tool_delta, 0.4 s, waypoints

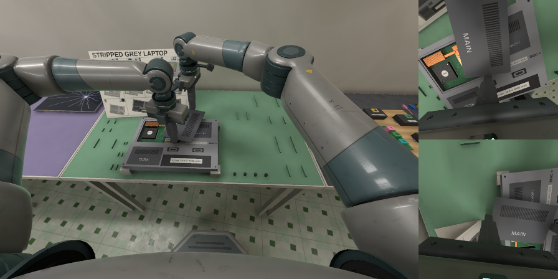R -78 469 569, 0 100 -2, -28 -2 -96, 0. L -137 471 370, -2 100 -4, 96 0 -28, 0. Base. Camera 550, 0 78 62, 100 0 0

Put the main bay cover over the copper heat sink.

R448553514498500471501 L459499510498500471500 B500500500
